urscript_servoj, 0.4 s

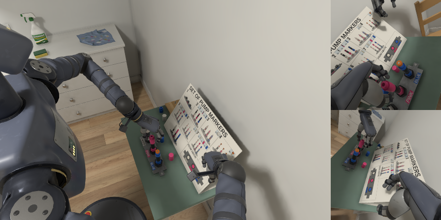R joints 75 52 -93 99 97 -44 -31, 519 -157 203, 0 0 -100, 34 94 0, 45, tips 15 16 124, 23 77 125, 6 77 125, -10 40 66, -22 40 60. L joints 45 55 -83 126 24 -54 50, 402 128 123, -1 0 -100, -83 56 1, 35, tips 15 -22 124, 24 -72 125, 6 -72 126, -10 -40 66, -21 -39 60. Torso joints 823. Camera 243 -423 929, 26 63 -73, 91 -41 -3
servoj([1.3176, 0.9080, -1.6151, 1.7287, 1.6961, -0.7700, -0.5441]) # right
rq_move(134) # right
set_thumb([0.015, 0.016, 0.124]) # right
set_index([0.023, 0.077, 0.125]) # right
set_middle([0.006, 0.077, 0.125]) # right
set_ring([-0.010, 0.040, 0.066]) # right
set_little([-0.022, 0.040, 0.060]) # right
servoj([0.7923, 0.9578, -1.4531, 2.1942, 0.4258, -0.9417, 0.8655]) # left
rq_move(161) # left
set_thumb([0.015, -0.022, 0.124]) # left
set_index([0.024, -0.072, 0.125]) # left
set_middle([0.006, -0.072, 0.126]) # left
set_ring([-0.010, -0.040, 0.066]) # left
set_little([-0.021, -0.039, 0.060]) # left
set_torso([0.823])

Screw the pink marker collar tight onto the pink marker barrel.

set_index([0.024, 0.076, 0.125]) # right
set_ring([-0.010, 0.040, 0.065]) # right
set_little([-0.021, 0.039, 0.059]) # right
servoj([0.5924, 0.7208, -1.2990, 2.2161, 0.1125, -1.5943, 1.4751]) # left
rq_move(162) # left
